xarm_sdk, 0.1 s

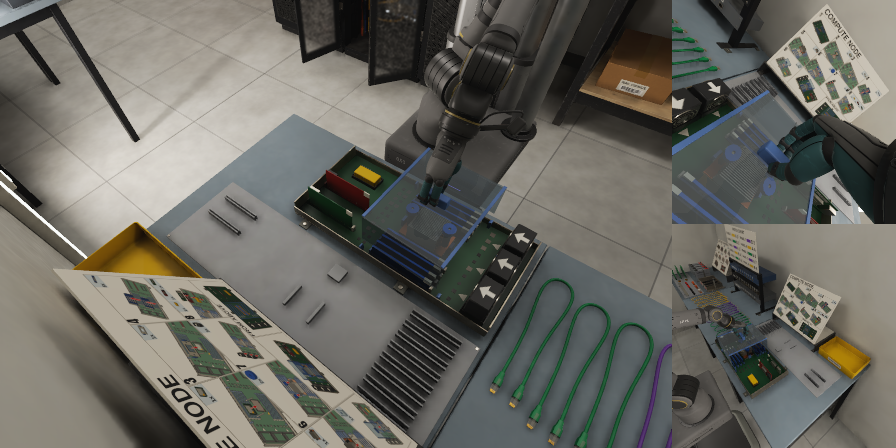R 387 152 146, -1 0 -100, 100 -1 -1, 12, tips 12 28 104, 18 52 105, 3 52 106. Base. Camera 822 309 684, -42 -40 -81, -63 77 -5
arm.set_servo_cartesian([387.1, 151.6, 146.4, -179.3, 0.2, 89.6])
arm.set_gripper_position(122)
arm.move_thumb(12.4, 27.8, 104.5)
arm.move_index(17.7, 52.1, 105.0)
arm.move_middle(3.1, 51.8, 105.8)
base.move(0.0, 0.0, 0.0)

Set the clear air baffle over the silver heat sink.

arm.set_servo_cartesian([387.1, 151.6, 143.2, -179.8, 0.0, 90.1])
arm.set_gripper_position(0)
arm.move_thumb(12.1, 38.9, 101.2)
arm.move_index(17.4, 46.8, 102.8)
arm.move_middle(3.4, 46.3, 103.7)
base.move(0.0, 0.1, 0.0)
